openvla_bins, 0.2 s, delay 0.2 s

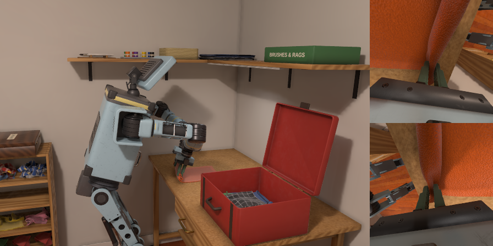R -31 319 1988, -31 94 11, 91 26 31, 13. L -55 285 2164, -34 93 10, -90 -30 -32, 13. Base. Camera 767, 2 -98 -21

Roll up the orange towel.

130 129 129 124 125 144 26 129 129 128 123 125 142 28 128 128 128
